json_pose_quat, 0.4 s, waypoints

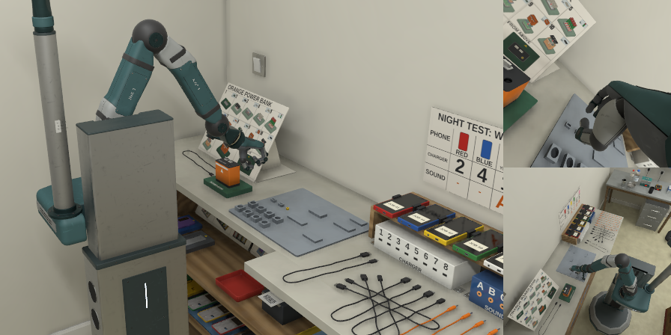R 46 -503 131, -5 -19 -98, 0 -98 19, 6, tips 17 32 106, 18 62 108, 6 43 74. Base. Camera -1641 599 960, 78 -50 -38, -54 -84 0
{"arm": {"position": [0.046, -0.503, 0.131], "rotation": [0.093, 0.995, -0.002, -0.024], "gripper": 0.006, "thumb": [0.017, 0.032, 0.106], "index": [0.018, 0.062, 0.108], "middle": [0.006, 0.043, 0.074]}, "base": [0.000, 0.000, 0.000]}

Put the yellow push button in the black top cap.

{"arm": {"position": [-0.063, -0.556, 0.031], "rotation": [0.004, 0.993, -0.121, -0.001], "index": [0.018, 0.062, 0.107], "middle": [0.007, 0.043, 0.074]}}
